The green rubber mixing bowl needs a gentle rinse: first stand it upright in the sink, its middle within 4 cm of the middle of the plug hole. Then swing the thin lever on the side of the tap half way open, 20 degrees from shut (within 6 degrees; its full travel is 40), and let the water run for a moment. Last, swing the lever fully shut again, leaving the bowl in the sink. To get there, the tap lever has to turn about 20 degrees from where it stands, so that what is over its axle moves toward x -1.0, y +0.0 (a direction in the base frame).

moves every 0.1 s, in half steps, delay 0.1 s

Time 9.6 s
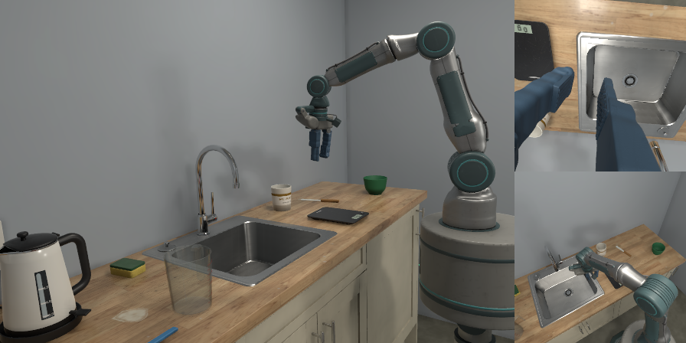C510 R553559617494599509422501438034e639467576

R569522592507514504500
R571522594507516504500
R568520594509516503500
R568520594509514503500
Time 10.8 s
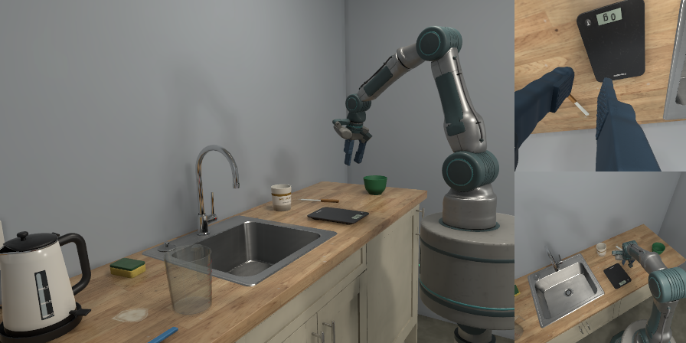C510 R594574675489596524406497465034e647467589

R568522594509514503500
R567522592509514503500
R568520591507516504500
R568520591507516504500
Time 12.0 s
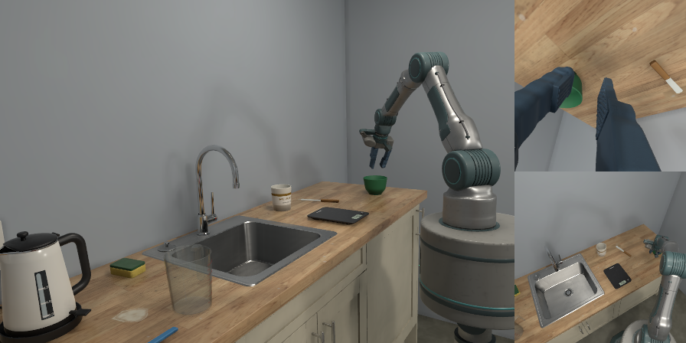C510 R636589734490592539401491496034e654483625

R567522589509514506500
R568520591507516504500
R564520589507516504500
R562520585509514503500
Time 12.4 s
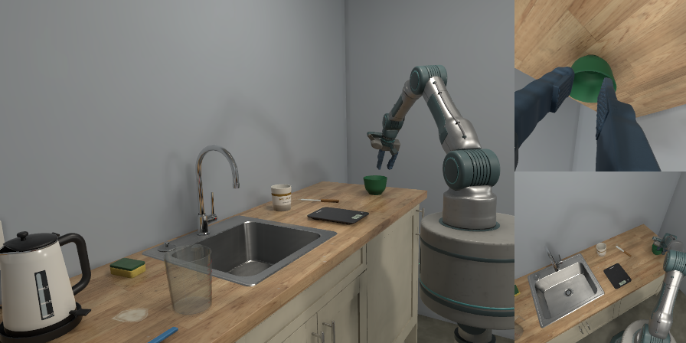C510 R651594753491590544401487506034e659493638

R554516574509512503500
R545512560506510503500
R529508539506508503500
R512502517
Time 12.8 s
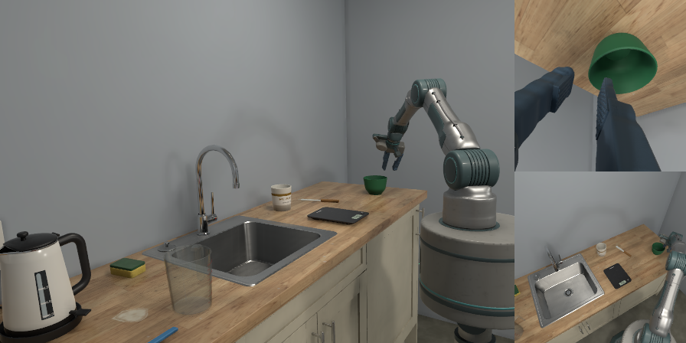C510 R661598768493588547402485513034e664505648

hold
hold
hold
R501498499
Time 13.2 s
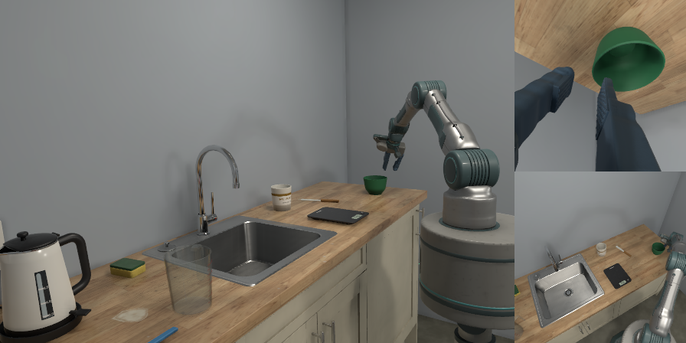C510 R662598769493587549402484514034e665507649

R500502497
R494518492
R489536489500500500496
R489552500
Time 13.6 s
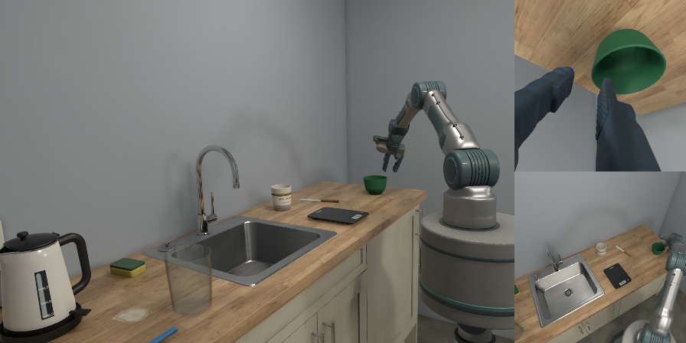C510 R661601769493587549402484514034e664507650

R492558517
R496558524
R500550523
R506536517
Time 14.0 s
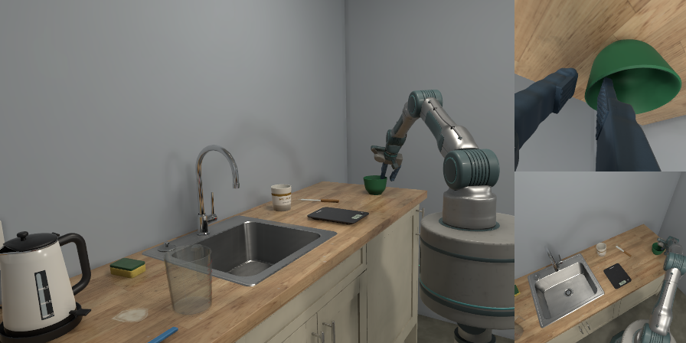C510 R660614773493587548402484514030e664515655

R507524510
R504510504
hold
hold
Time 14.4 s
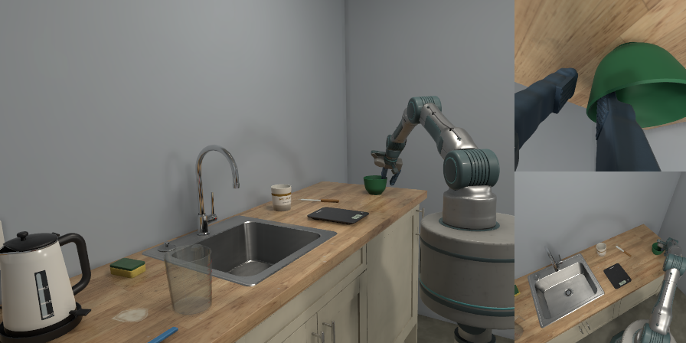C510 R661619775493587549402484514030e664521658

R500496497500500500470
hold
hold
hold
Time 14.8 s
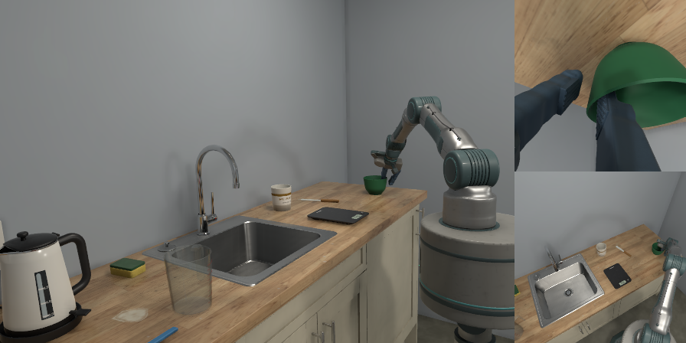C510 R660619775493587548402484514013e664521658

hold
hold
R501490496
R500468497
R500444497
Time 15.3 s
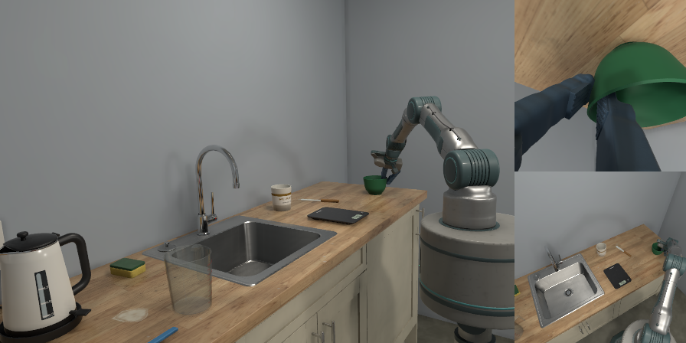C510 R661619775493587548402484514010e664521658

R499428496
R501432496
R500456497
hold
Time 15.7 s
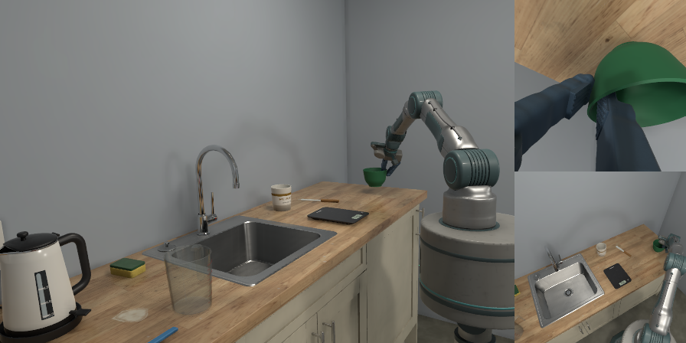C510 R660606775493587549402484514010e664516655

R500498497
hold
hold
hold
R500494494
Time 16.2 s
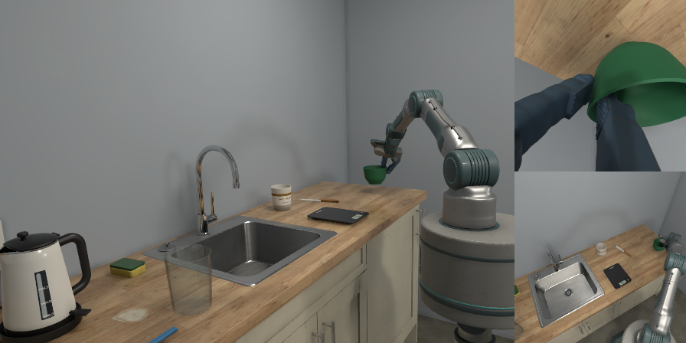C510 R661605775493587548402484514010e664515655

R501492493
hold
hold
hold
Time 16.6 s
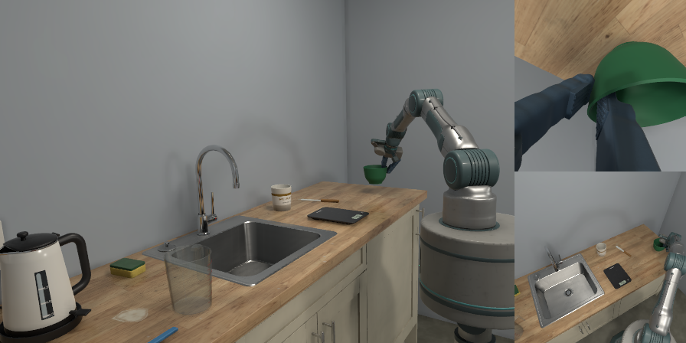C510 R661604775493587548402484514010e664514654

R480496481500494500500
R457496464500486500500
R434494444500478500500
R424496435500474500500
R414496428500472500500
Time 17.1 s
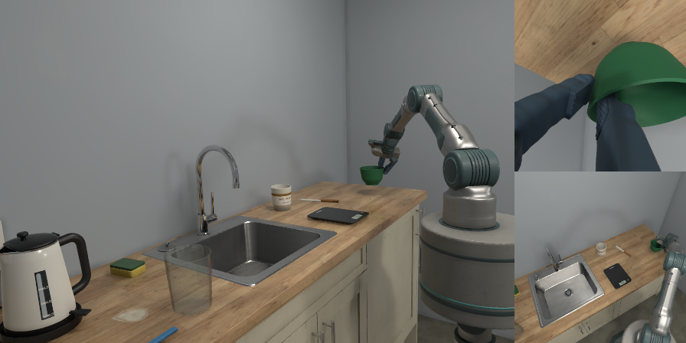C510 R653604769489587548401485506010e661509651

R410496427499470501500
R408496425499468501500
R411498425499468501500
R410498424499470501500
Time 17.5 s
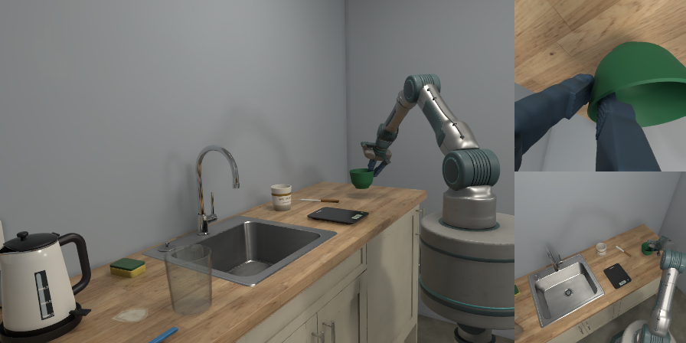C510 R634604754480587545402485485010e656500644

R408498425499470501500
R410498424499468501500
R410498424499468501500
R410496424499470501500
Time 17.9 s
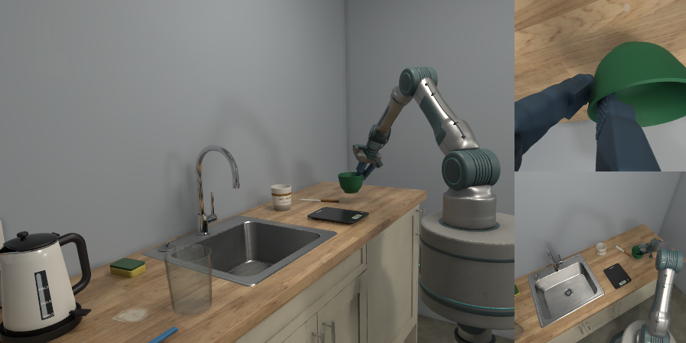C510 R616605739470587539408485464010e649494637

R407496424499470501500
R408498422499468501500
R410498424499468501500
R411498425499470501500
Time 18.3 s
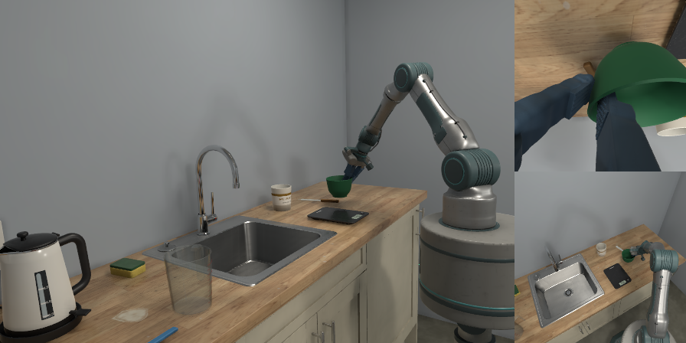C510 R597605723463587531418485445010e643490632

R410498424499470501500
R411496422499468501500
R411496422499468501500
R410496424499470501500
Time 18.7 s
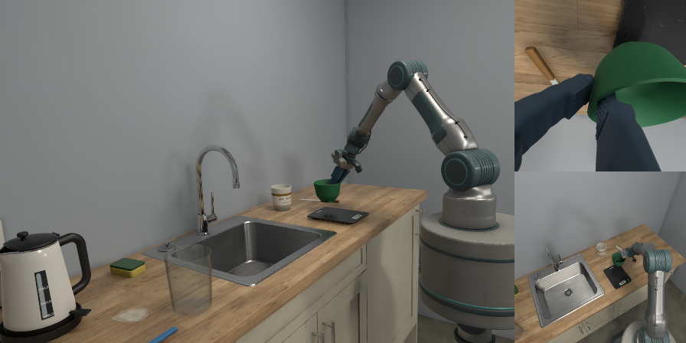C510 R578605708457587522432484428010e636488627

R410498424500470500500
R411498422500470500500
R412498424499470501500
R412498424499468501500
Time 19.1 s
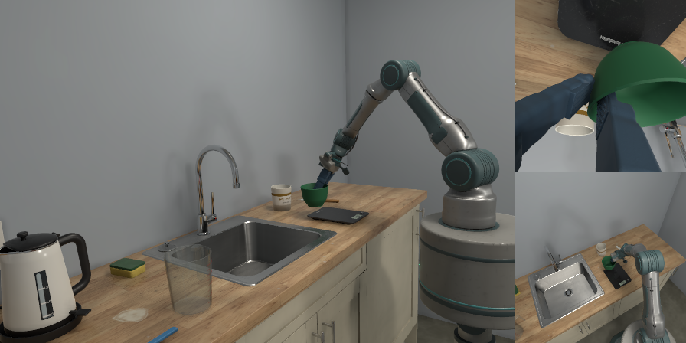C510 R559606692453588512449485415010e628488622

R411498425499468501500
R411496422499470501500
R411496422499470501500
R414498422499470501500
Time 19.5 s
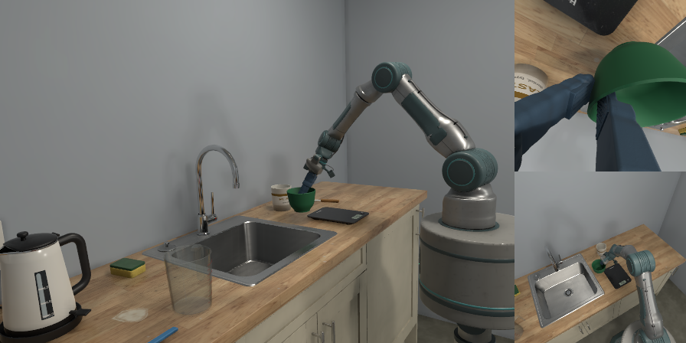C510 R541606677452588501469484406010e619490619

R412498424499470501500
R412498424499470501500
R412498424499470501500
R414498425499470501500
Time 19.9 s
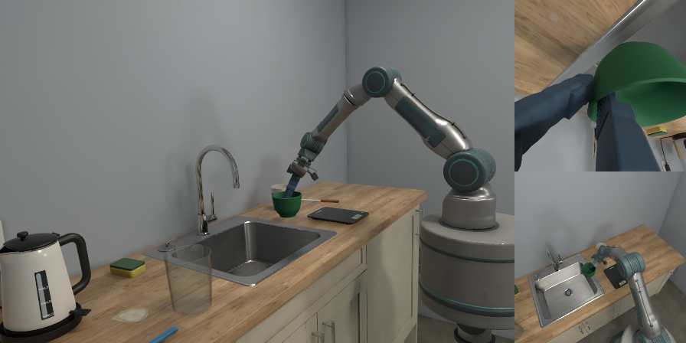C510 R522606661453588490491484402010e609494615

R414500425499470501500
R415506426501470501500
R417516428500472503500
R423532433499476501500
